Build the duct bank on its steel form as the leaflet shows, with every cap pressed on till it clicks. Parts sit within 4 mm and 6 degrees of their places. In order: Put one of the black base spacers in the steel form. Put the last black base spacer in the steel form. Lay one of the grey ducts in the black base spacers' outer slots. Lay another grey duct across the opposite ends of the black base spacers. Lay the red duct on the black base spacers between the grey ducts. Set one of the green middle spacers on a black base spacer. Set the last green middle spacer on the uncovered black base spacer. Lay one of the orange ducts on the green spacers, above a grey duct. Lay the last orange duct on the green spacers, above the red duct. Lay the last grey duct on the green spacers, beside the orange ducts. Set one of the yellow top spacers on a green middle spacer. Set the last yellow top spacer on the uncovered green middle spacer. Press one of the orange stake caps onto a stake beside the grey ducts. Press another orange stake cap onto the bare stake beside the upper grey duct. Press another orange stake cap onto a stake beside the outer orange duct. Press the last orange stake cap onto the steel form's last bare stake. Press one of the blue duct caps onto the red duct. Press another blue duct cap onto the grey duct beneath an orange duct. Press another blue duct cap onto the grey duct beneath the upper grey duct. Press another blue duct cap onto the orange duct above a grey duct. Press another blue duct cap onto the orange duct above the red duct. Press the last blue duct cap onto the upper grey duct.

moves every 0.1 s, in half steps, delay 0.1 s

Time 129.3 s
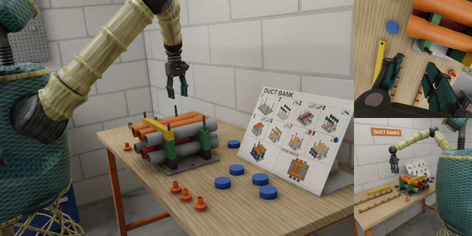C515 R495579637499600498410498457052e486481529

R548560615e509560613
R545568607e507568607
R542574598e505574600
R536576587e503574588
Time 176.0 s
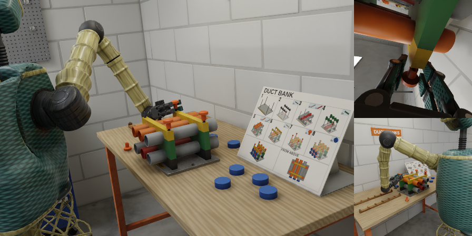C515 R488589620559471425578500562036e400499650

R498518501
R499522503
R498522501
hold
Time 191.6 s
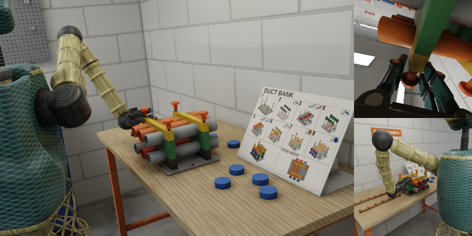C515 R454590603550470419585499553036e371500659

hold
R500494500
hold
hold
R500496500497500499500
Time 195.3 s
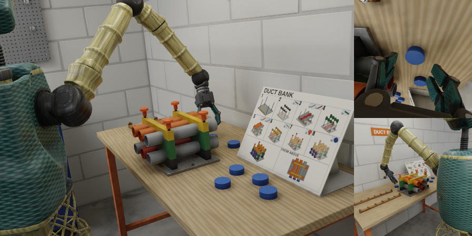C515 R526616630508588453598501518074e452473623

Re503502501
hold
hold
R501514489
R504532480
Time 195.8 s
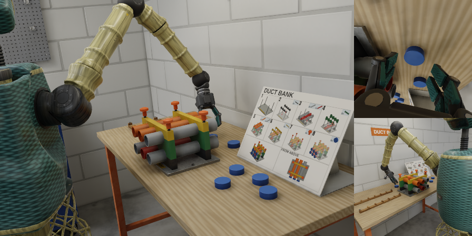C515 R526617630509588453598500518074e453474624

R505540477
R504540480
R501530483e516516505
R500520487e513512502
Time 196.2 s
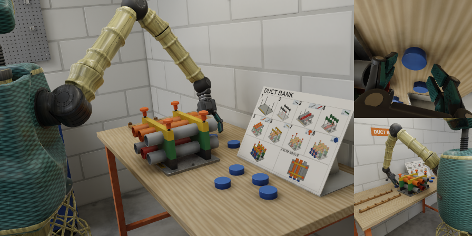C515 R527625626508588453598501518074e456477626

R500510494e506506500
hold
hold
R498496501500500500469
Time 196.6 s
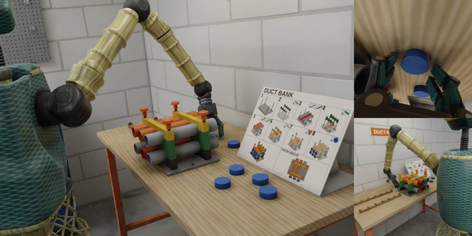C515 R527628624508588453598500518074e458479626

hold
hold
hold
R499500498
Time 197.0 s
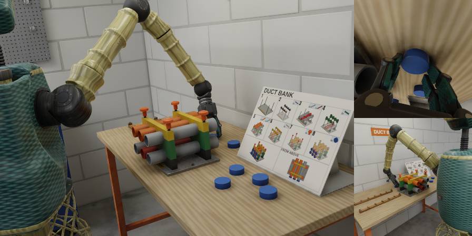C515 R527628624508588453598500518054e458479626

hold
hold
hold
R496484508
R495468516
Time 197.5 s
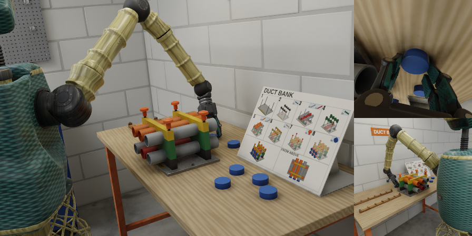C515 R527627625508588453598501518054e457478625

R494458521
R491460522
R467464526e469476496
R440468535e452472502
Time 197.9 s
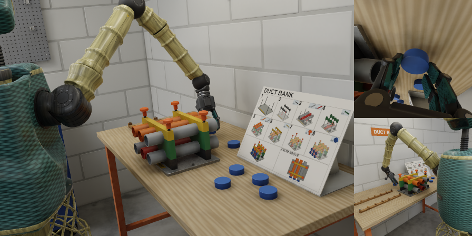C515 R524618630508588453598501518054e452473624

R409466544e432468511
R385466552e417466511
R374474551e413470513
R372484546e415476512
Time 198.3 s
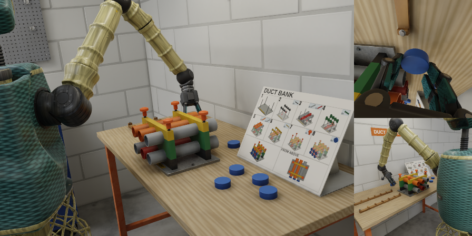C515 R504612639509588453598500519054e439468626

R371492544e419480511
R369496543e419484511
R367500539e421488510
R367504537e424492507
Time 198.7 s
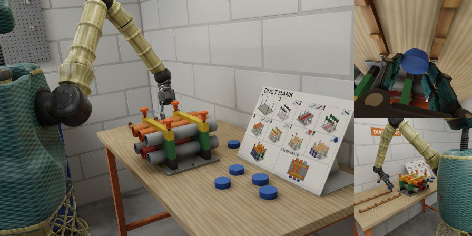C515 R473611649510588453598499519054e415463630

R367506539e424496507
R369506538e426498506
R367506537e427500504
R365504538e427502502
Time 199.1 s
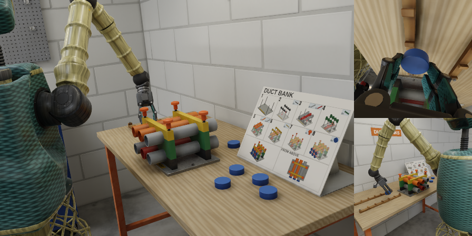C515 R444612658510587453598499519054e397462632

R367504539e429504501
R368504541e431506502
R372504539e433508502
R382502538e441510501
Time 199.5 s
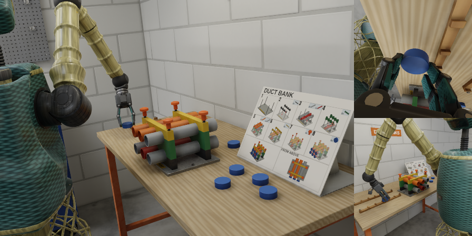C515 R419613665510587453598499519054e384463632

R402502534e454510501
R422500526e465508502
R447500518e479506501
R468500511e489504499
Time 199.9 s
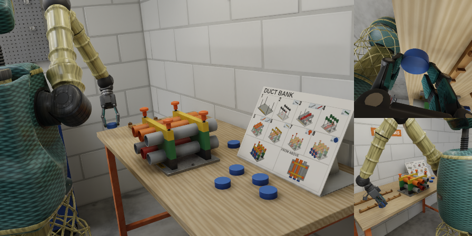C515 R399613672510588453598499519054e370465632

R485500505
R495500504
R501500502
hold
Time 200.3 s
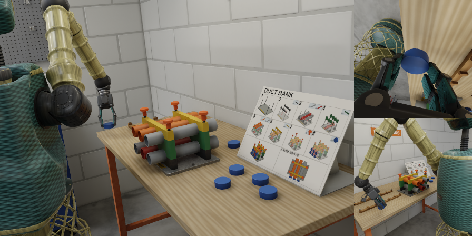C515 R397614673509588453598500518054e370466632

hold
hold
Re511498501
Re528494501
Re532494502
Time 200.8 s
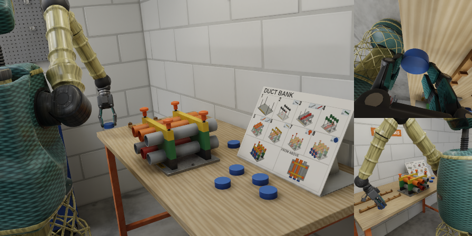C515 R397614673509588453598500518054e373465632

hold
hold
hold
B497500500
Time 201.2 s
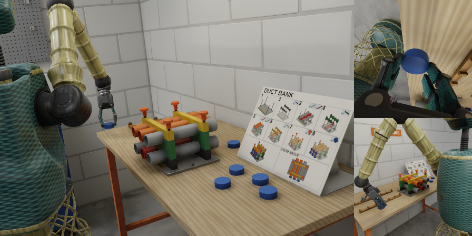C515 R397614673509588453598500518054e375465632

B489500499
B477500497
B464500495
B453500493
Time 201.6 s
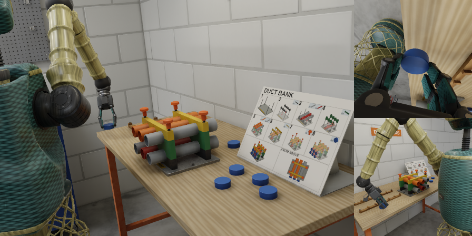C515 R397614666509587452598500518054e375465622

B446500492
B440501491
B439501491
B439500493
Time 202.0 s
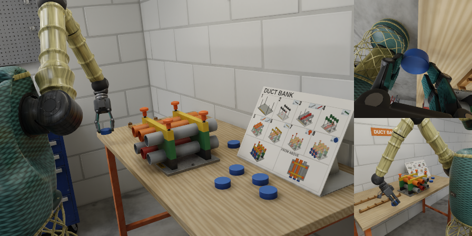C515 R399614639507588452599500515054e376465596

B443500494
B449500492
B460500493
B471500495
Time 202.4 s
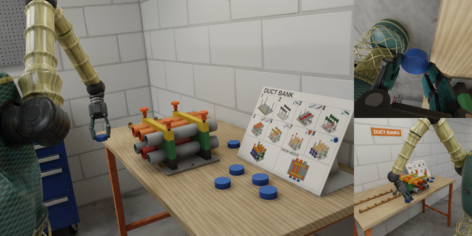C515 R399613615507588453599500513054e375465573

B484500497
B492500497
B487500490
B475501479
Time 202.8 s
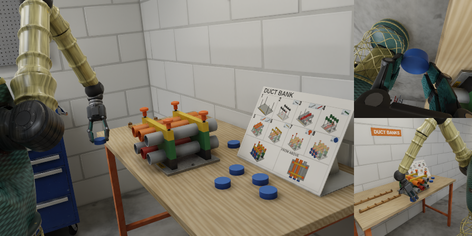C515 R400614608506588452599500512054e376465566

R501494491 B463501467
B454502460
B446502453
R500500500 B441503449
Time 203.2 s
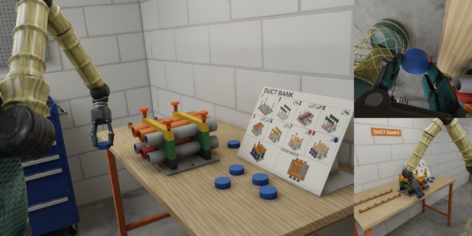C515 R411614582501588452600500501054e383465541

B439503447
B439503449
B444503454
B451502459
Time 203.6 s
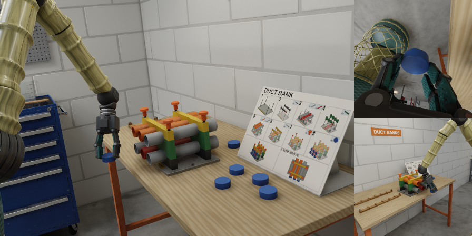C515 R423613541493588453599500485054e388465507

B461501469
B472501478
B486500488
R500502506
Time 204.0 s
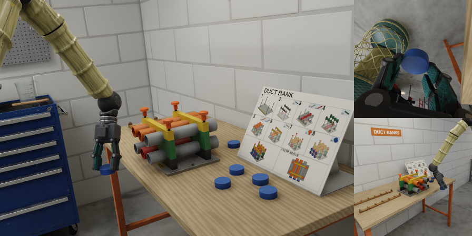C515 R425613518489588454597500477054e388464490

hold
hold
hold
R502500506508502499500
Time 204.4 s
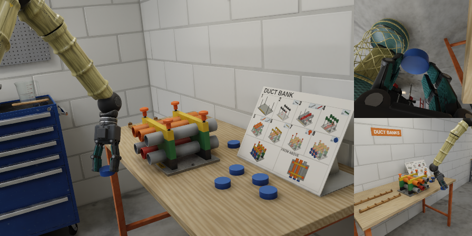C515 R425614519489588453597500477054e388465490

R504502518519504500500
R506504530535508498500
R508508542549514496500e517468456
R507512552558520491500e507470459
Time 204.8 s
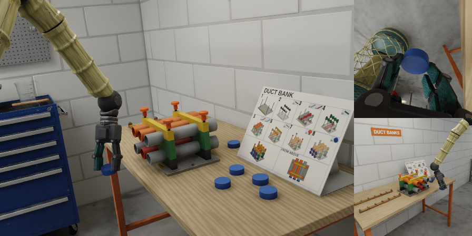C515 R426614522488593466596503474054e391462486

R505516558559524488500e517474463
R503516558558528484500e528480465
R506516555555532481500e550488466
R509514552549534477500e569498472
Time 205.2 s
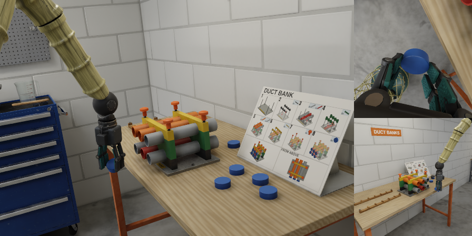C515 R427618536497599515590509458054e398456477

R512512547542534475500e595510474
R516512547537536473500e607526485
R523512549536542469500e588542510
R529508549531544466500e560550532
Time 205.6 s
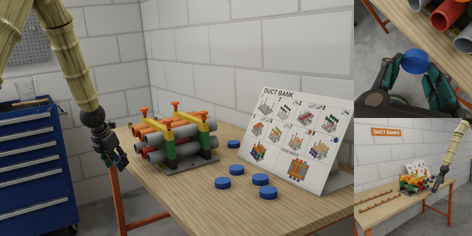C515 R431621547523588541578508438054e415461476

R528504545524544466500e529552549
R529502536517540469500e512550553
R525502525512532473500e492540551
R518500517508522480500
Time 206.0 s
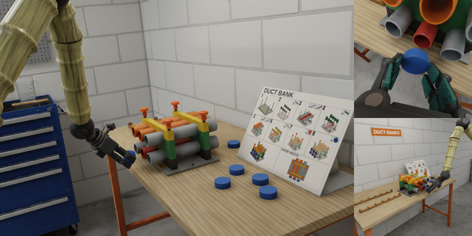C515 R438622556555572542557504418054e419471486

R508498512504514488500
R503500508502508493500
hold
hold
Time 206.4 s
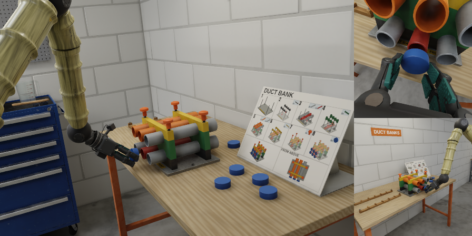C515 R440622558565566538549502413054e415473490

R500498500
hold
hold
hold
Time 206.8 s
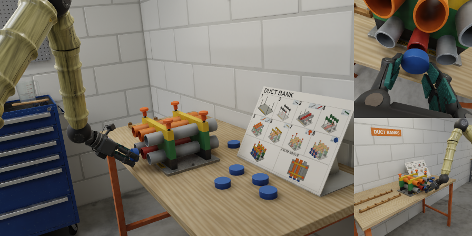C515 R440622558565566538549502413054e415473491

R501500497
hold
hold
R500500500
R499502504499504496500
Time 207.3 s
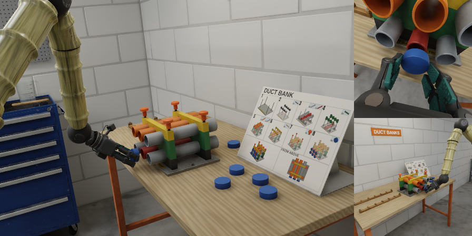C515 R440623558565566538549502413054e415473490

R498502507500508494500
R499500509500508494500
R500500506500506494500
R501500502
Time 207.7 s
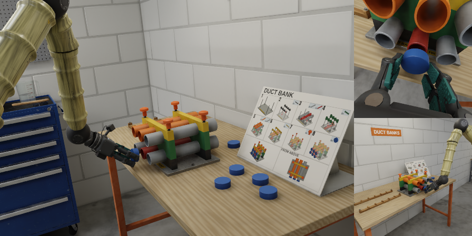C515 R440623559569563535545500411054e411475494

hold
hold
hold
R503500503
R508500506
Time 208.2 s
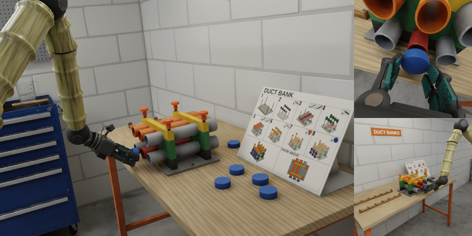C515 R440623560570563534544499410054e410475495

R513500506500502500500
R513500506
R513500506
R512500504
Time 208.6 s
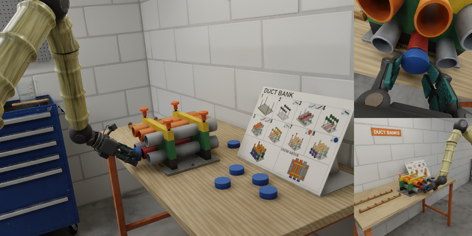C515 R443623561570563533543499410054e412476495

R510498505
R508500504
R503502503
R501504502501500497500
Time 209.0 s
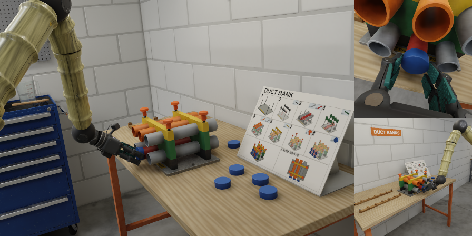C515 R445623562570563533543499410054e413477495

R503504503505500490500
R505506502509500484500
R506506504510500480500
R508506504508500480500e495530529
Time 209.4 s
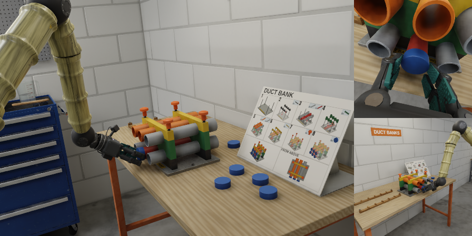C515 R446624563575555536543500410054e409481500

R508506504504500488500e521524512
R509506501e534516499
Re522506497
hold
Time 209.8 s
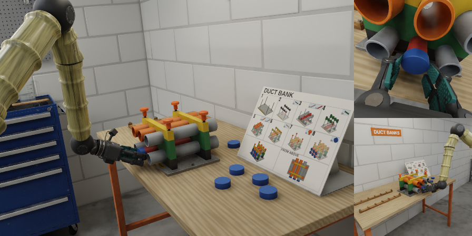C515 R447625563580547538544499410054e413484501

hold
hold
R503500501
R503498501501500502500
R505498502
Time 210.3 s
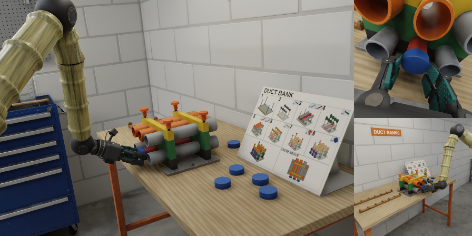C515 R447625563579548538544499410054e414484501

R510498503
R510500505
R508500506500500500510
hold
